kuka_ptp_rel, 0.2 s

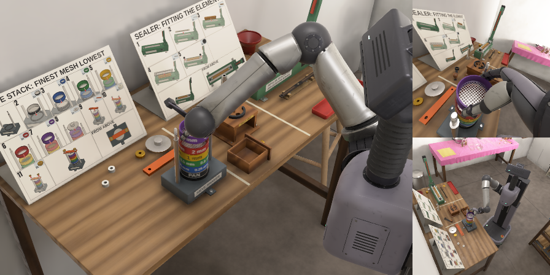R joints 141 13 34 104 101 85 3, 517 -165 199, 52 -19 -83, -33 -94 0, 74, tips 12 -4 104, 20 82 105, 5 82 105, -9 36 47. Torso joints 700. Base. Camera 89 766 1054, 30 -70 -65, -92 -40 1

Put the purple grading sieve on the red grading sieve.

PTP_REL {A1 -0.15, A2 -0.08, A3 0.01, A4 -0.25, A5 0.00, A6 -0.01, A7 -0.09}
GRIP(58.5)
